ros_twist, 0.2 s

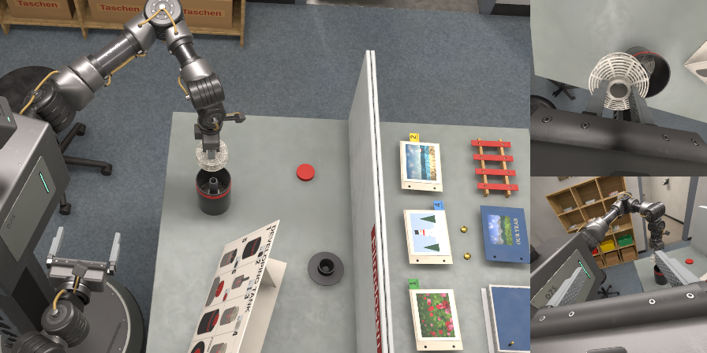R 342 -71 563, -23 96 -17, 97 22 -4, 110. L 437 429 210, 0 1 -100, 35 -94 -1, 34. Base. Camera 833 -605 1965, -11 49 -86, 96 29 5

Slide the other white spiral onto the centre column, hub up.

right_twist: {linear: {x: 0.000, y: 0.000, z: 0.000}, angular: {x: 0.00, y: 0.00, z: 0.00}}
right_gripper: {position: 0.110}
left_twist: {linear: {x: 0.059, y: -0.143, z: -0.021}, angular: {x: 0.01, y: -0.01, z: -0.20}}
left_gripper: {position: 0.000}
cmd_vel: {linear: {x: 0.000, y: 0.000}, angular: {z: 0.00}}
